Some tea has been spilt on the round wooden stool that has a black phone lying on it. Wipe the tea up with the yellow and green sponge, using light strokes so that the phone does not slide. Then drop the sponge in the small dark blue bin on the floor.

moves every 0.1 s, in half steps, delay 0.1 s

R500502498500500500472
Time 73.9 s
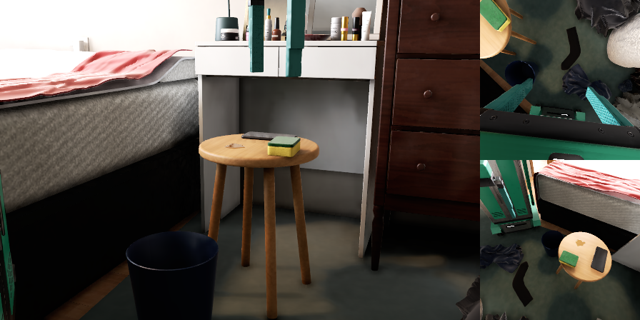C514 R515513459500600500540500408128e472358421

R504506514502494498500
R509510538504488498500
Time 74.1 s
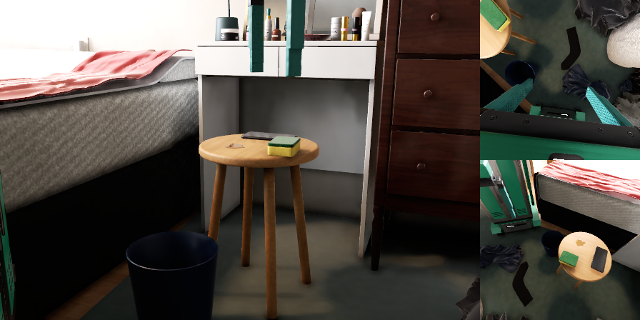C514 R515513460501600500541500409128e472358421

R514516566504478496500
R517522591506470492500
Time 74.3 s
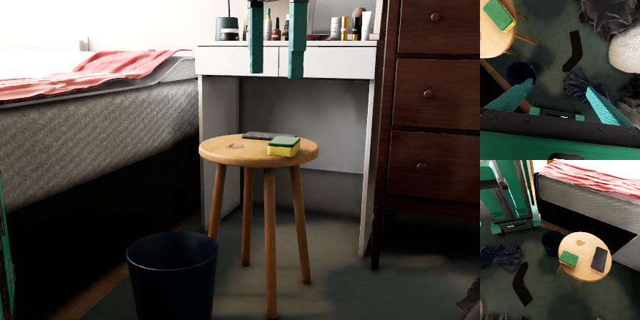C514 R516514465501600502545501411117e472359422

R519526601508466492500
R521528603510464492500
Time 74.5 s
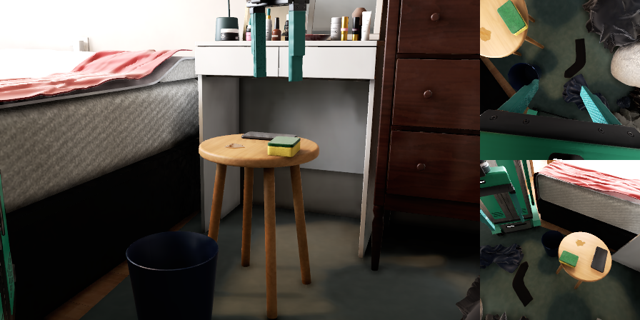C514 R518517478504600505559502419100e473365430

R519530601510464490500
R517532597510466490500
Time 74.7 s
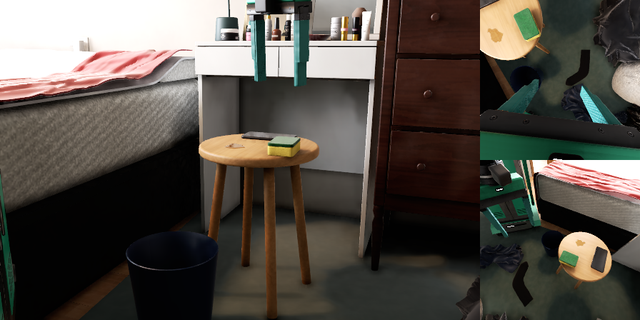C514 R520520489506599509569502428100e474370435

R517536597510466492500
R519540597508468492500
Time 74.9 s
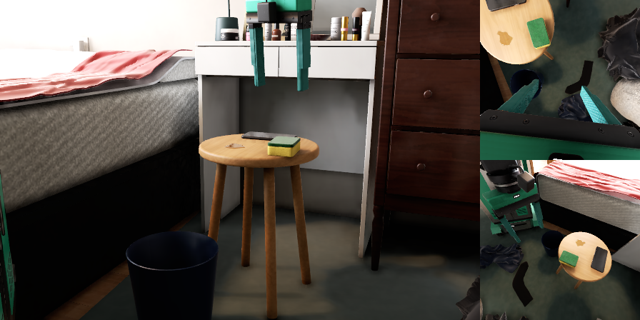C514 R522524500507599513578503438100e475375440

R519544597508472492500
R517548597508472492500
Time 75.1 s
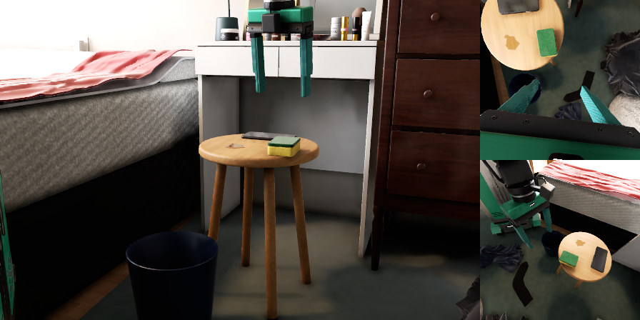C514 R524528510508598516585502447100e475383445

R517550593508474492500
R516550588508474494500
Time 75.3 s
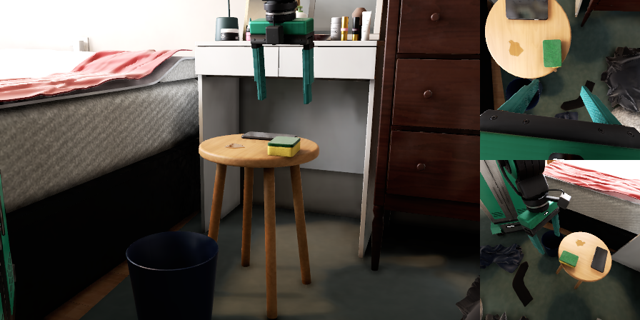C514 R525532518508598518589501453100e476387448

R514546572508478494500
R510538554506484494500
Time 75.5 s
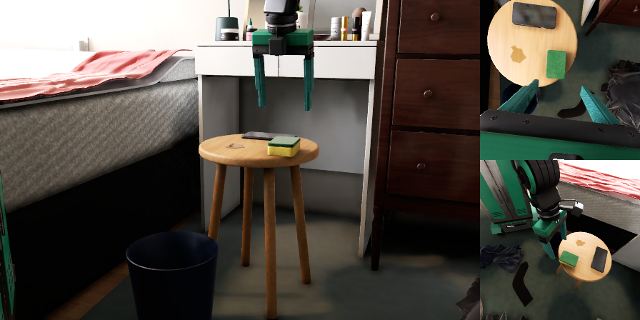C514 R527537527508597521593501462100e476395452

R507522532504490496500
hold
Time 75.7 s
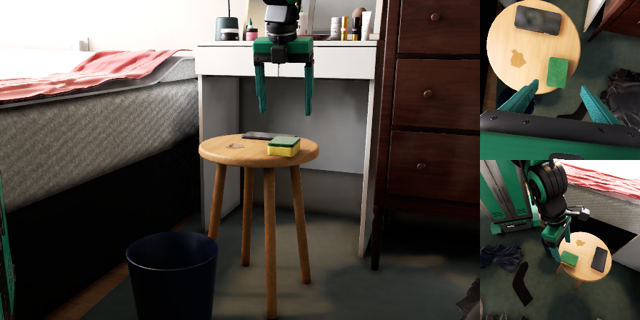C514 R528541533508597523595500468100e476403456

hold
R500500498502500500500
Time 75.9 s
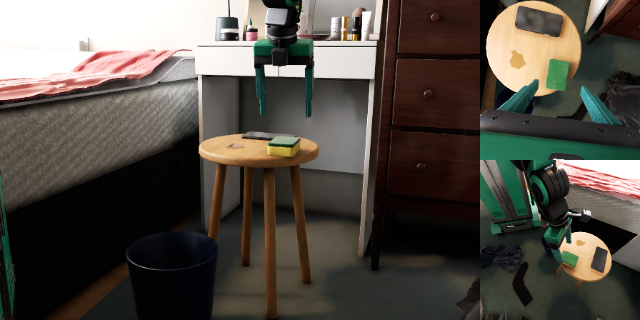C514 R528541533508597524595500468100e476403456

hold
hold
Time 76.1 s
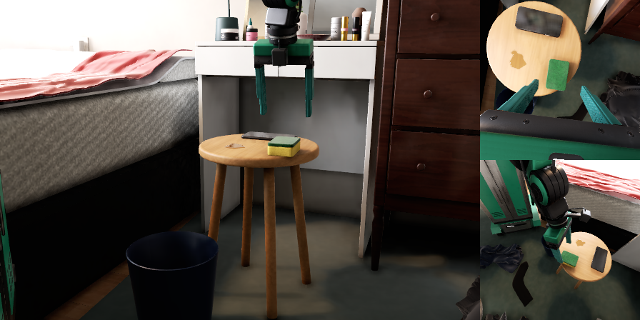C514 R528541533508597524595500468100e477403456

hold
R500502498
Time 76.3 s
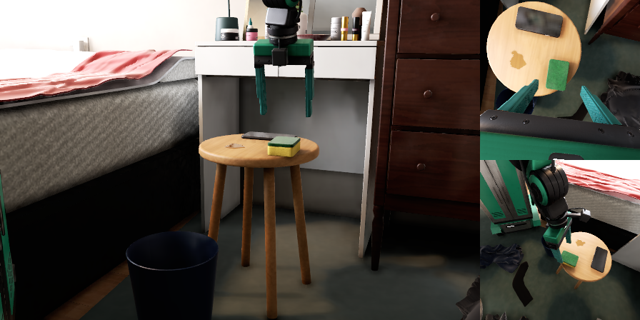C514 R528541533508597525595500468100e477403456

hold
hold
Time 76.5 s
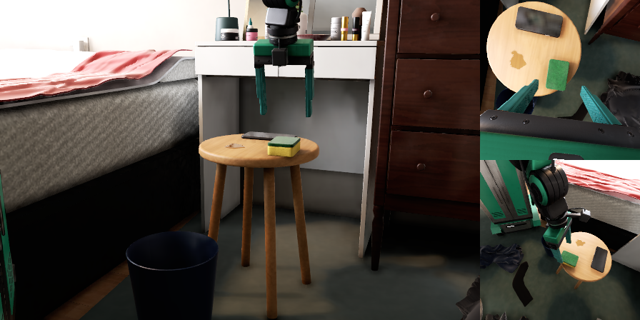C514 R528541533508597525595500468100e477403456

R500506498
R500522506
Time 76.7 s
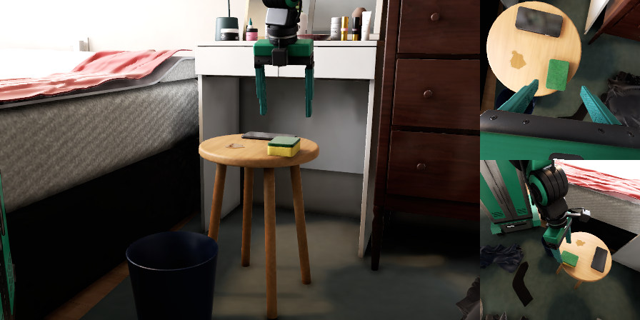C514 R528542533508597525595500468100e477403456

R500540516
R499560524500502500500
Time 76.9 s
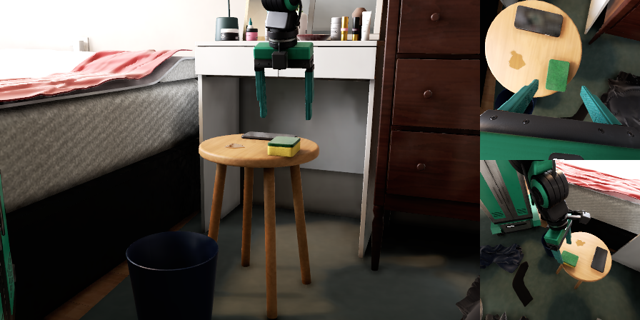C514 R528544534508597524595500468100e477405456

R501570528
R501570524
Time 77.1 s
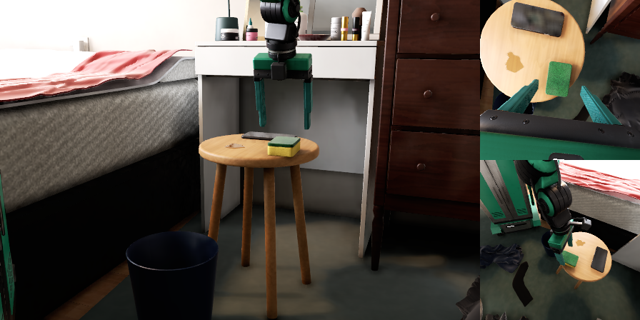C514 R528553538508597524595500467100e477416460

R501560518
R504540510
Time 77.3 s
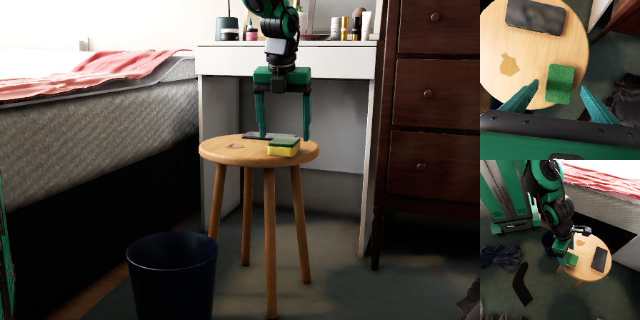C514 R528559540508597524595500467100e477420461

R502526506
R502514502
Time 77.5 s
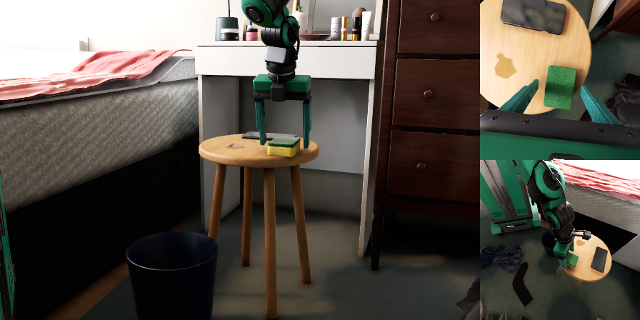C514 R528562541508597524595500467100e477426461

R500506500
hold
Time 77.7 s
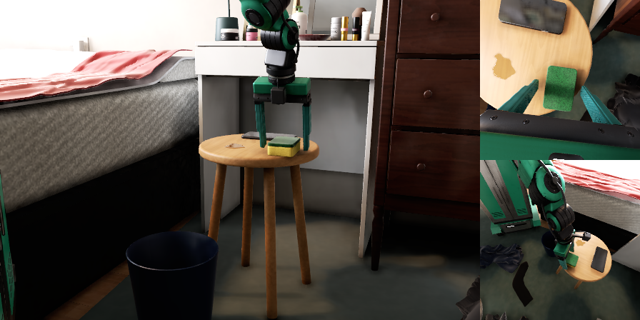C514 R528563541508597524595500467100e477428462

hold
R500500498500500500460
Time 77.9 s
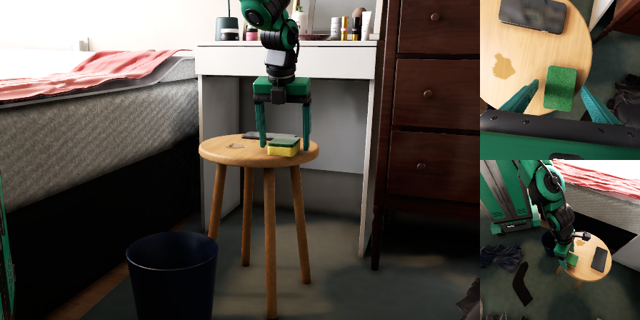C514 R528563541508597524595500467100e477427462

R500500498500500500460
R500500498500500500460
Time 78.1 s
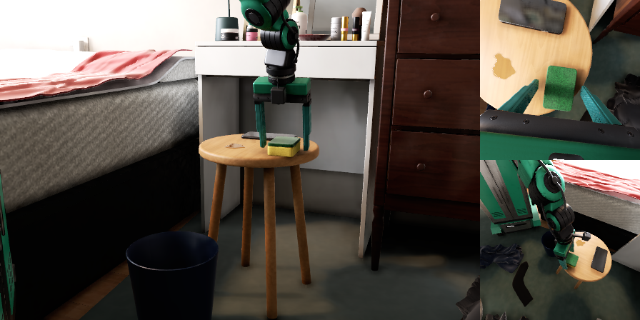C514 R528563541509597524595500467100e477427462

hold
R500502500500500500477
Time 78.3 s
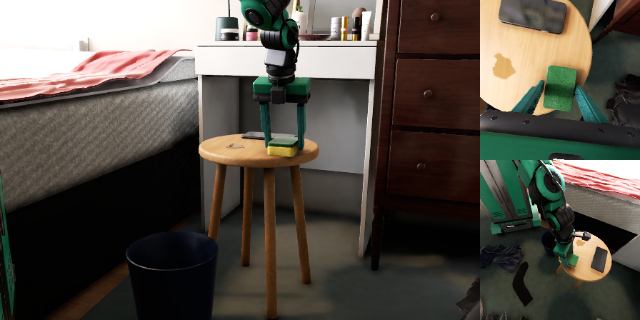C514 R528563541509597524595500467062e477427462

hold
R500502498
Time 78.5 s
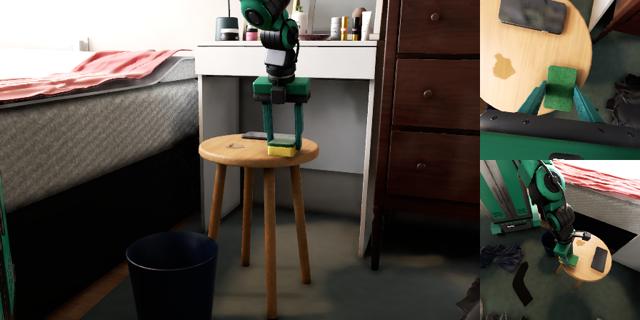C514 R528563541509597524595500467061e476427462

hold
hold
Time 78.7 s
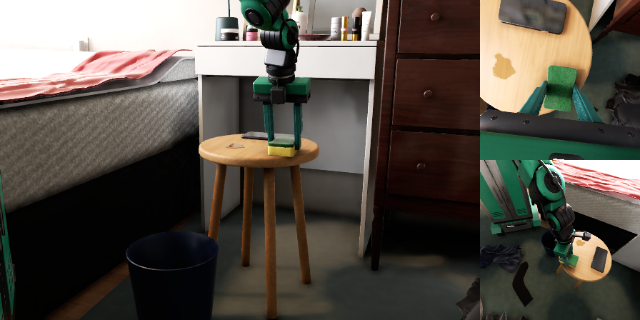C514 R528563541509597524595500467054e476427462

hold
hold
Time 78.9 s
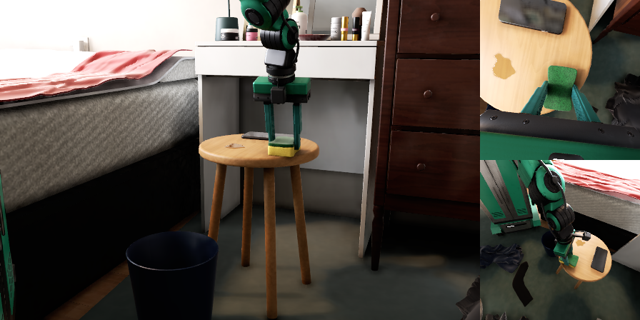C514 R528563541509597524595500467053e476427462

hold
R498488500
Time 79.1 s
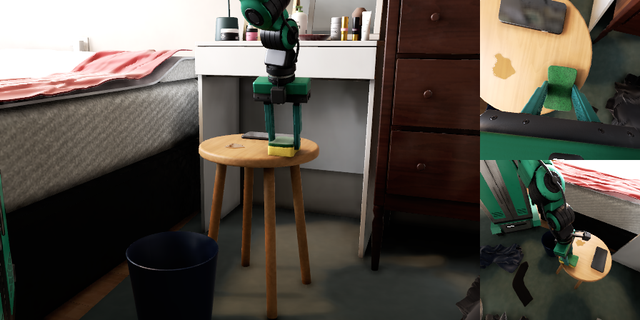C514 R528563541509597524595500467053e476427462

R496472504
R483464520
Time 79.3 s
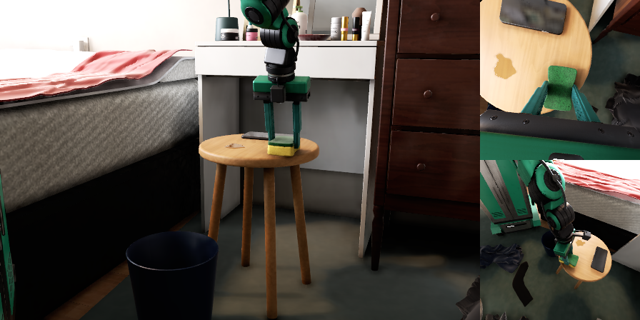C514 R528560542509597524595500467053e476424462

R467470531
R455480545
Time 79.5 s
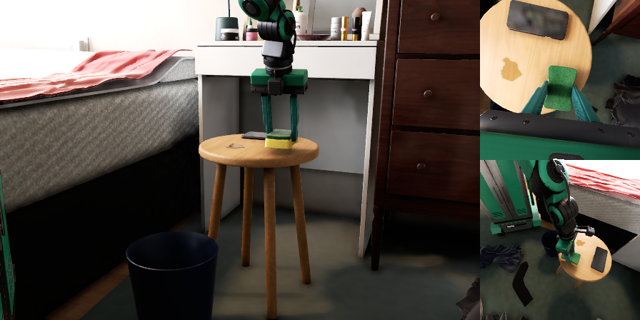C514 R526557544509597524595500467053e475423462

R449494553
R444502554
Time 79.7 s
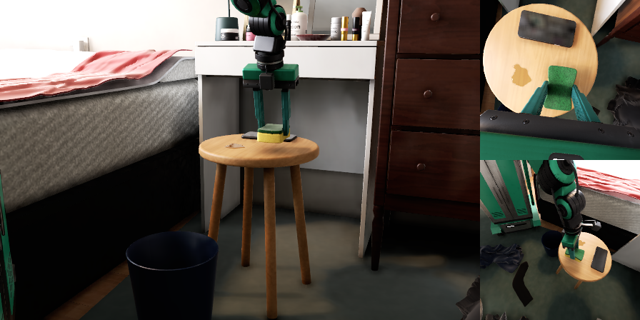C514 R519556551509597524595500467053e470422466

R442502554
R447504553
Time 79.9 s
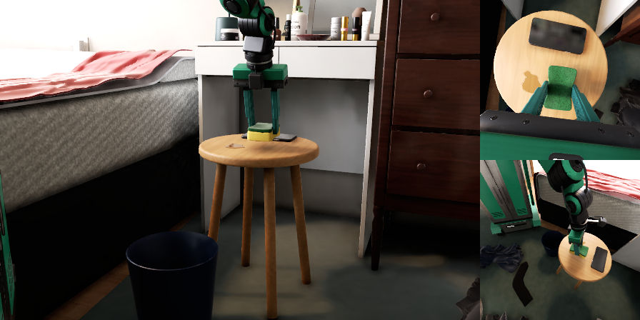C514 R514556555508597524595500467053e468423468

R451510551
R461524539
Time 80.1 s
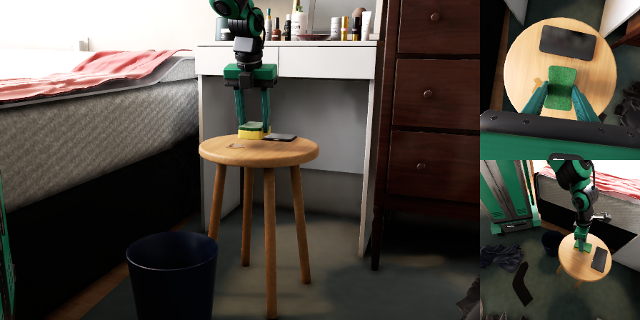C514 R508556561508597524595500467053e464425471

R473534523
R490532510502500500500
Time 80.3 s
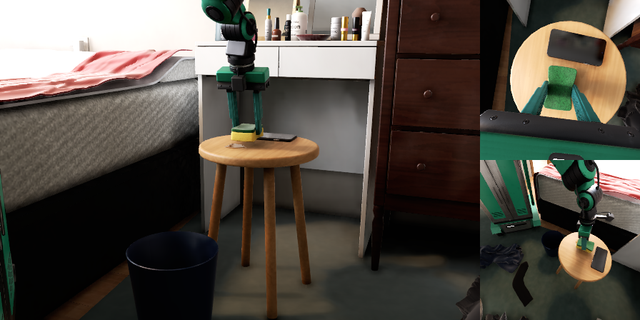C514 R505559565508597524595500467053e461429474

R498522504
R500512500
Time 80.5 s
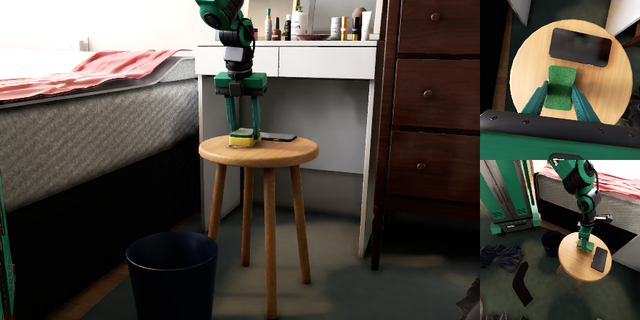C514 R504562566508597524595500467053e460433475

hold
R500502498
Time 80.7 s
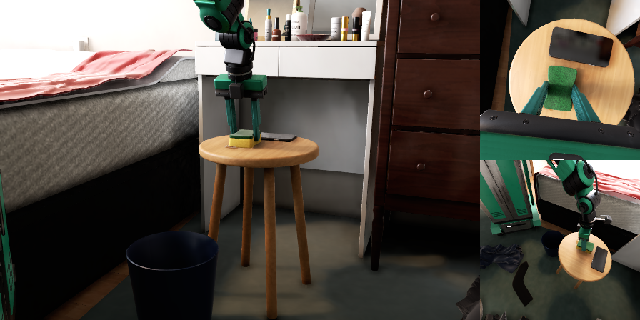C514 R504563566508597524595500467053e460434475

hold
R498502496
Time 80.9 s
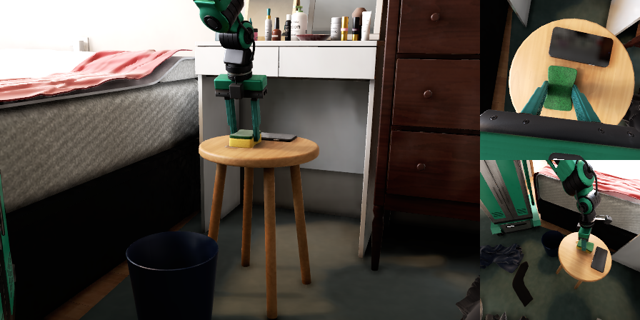C514 R504563566508597525595500467053e460434475

R496506490
R493508480
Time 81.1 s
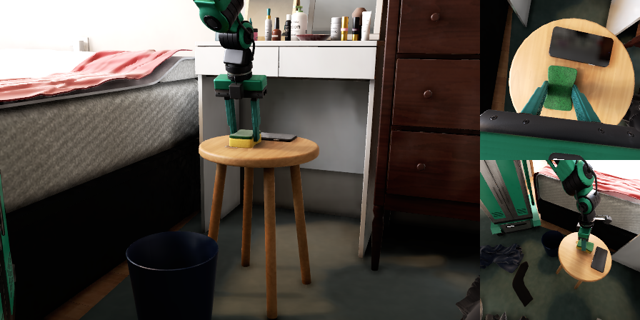C514 R504563566509596525595500467053e460433474

R489508468
R487506460
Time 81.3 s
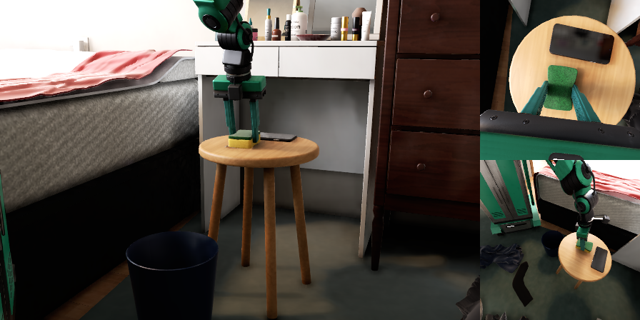C514 R503563564509596525595500468053e461432474

R485504454
R483504452
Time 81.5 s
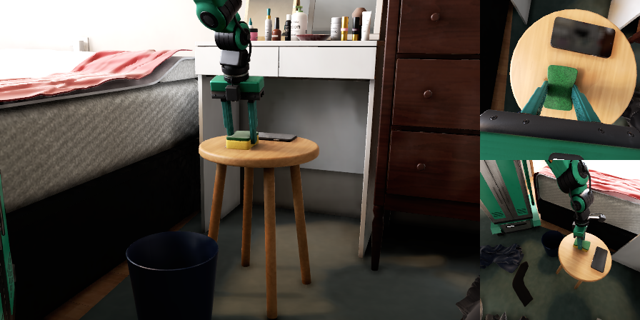C514 R501564558509596525595500467053e462425473

R483504454
R481504459
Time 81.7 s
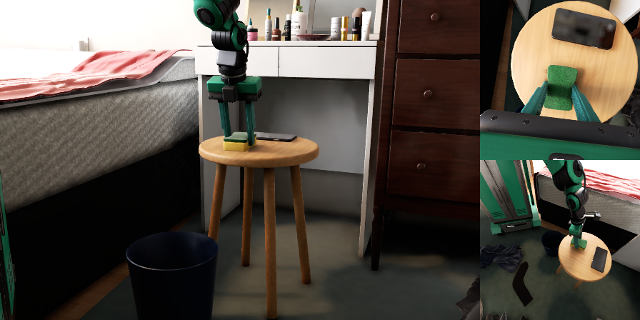C514 R499563554509596525595500467053e463421472

R475506469
R468504483
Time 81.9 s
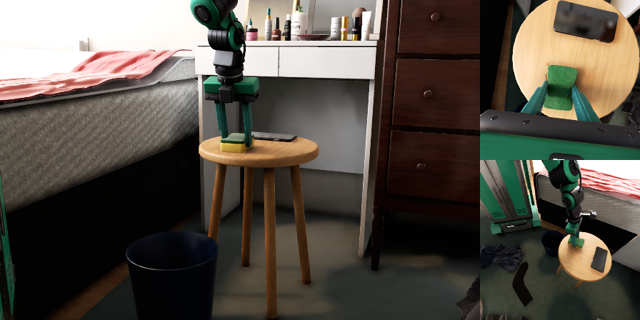C514 R498563551509596525595500467053e463419471

R468506503
R475504521
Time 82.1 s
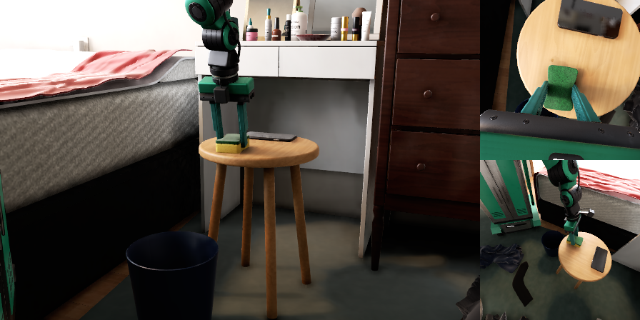C514 R494564550509596525595500467053e462417471

R487504534
R499504540
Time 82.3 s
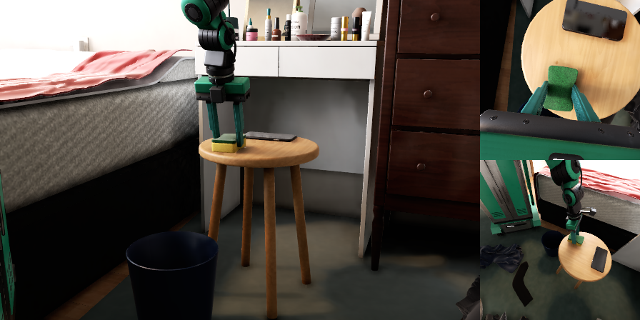C514 R492564553509597525595500467053e461417473

R509504542
R515504546
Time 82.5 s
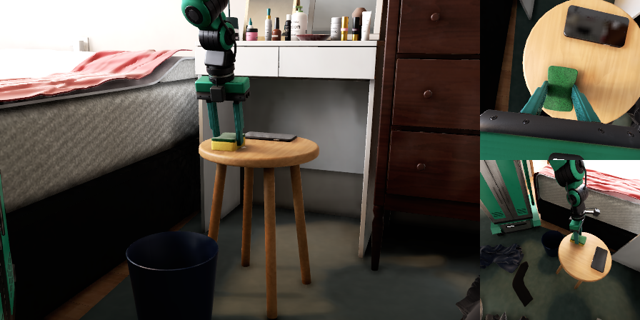C514 R493564558508597524595500467053e459422474

R517504544
R515502540
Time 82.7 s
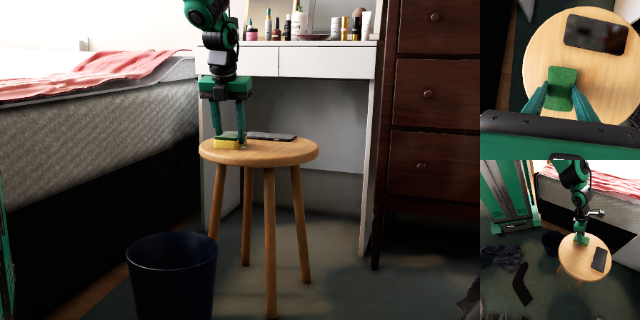C514 R495564563508597524595500467053e458427476

R511500532
R509494522
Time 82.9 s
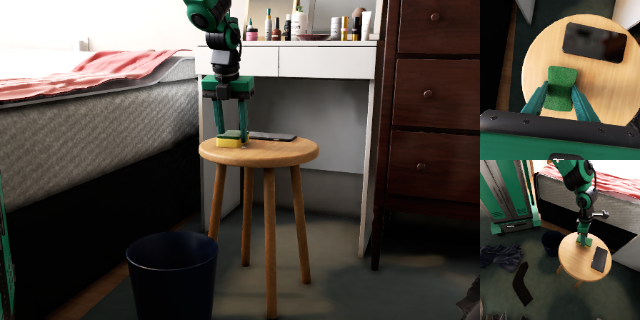C514 R496563567508597524595500467053e457431476

R506474512
R502450504
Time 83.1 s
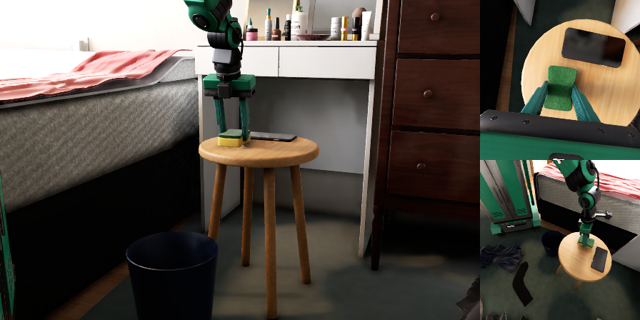C514 R497561568508597524595500467053e457430476

R500436500
R500436500
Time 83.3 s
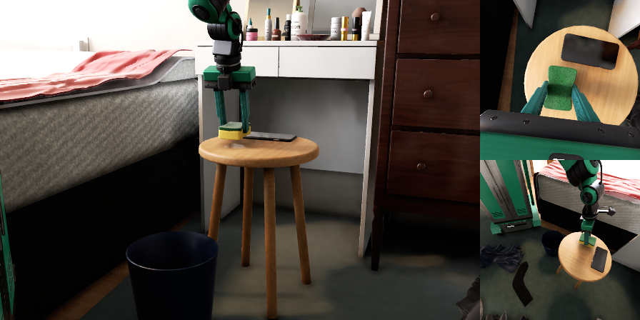C514 R496554569509597525595500467053e457424476

R500450498
R500464498
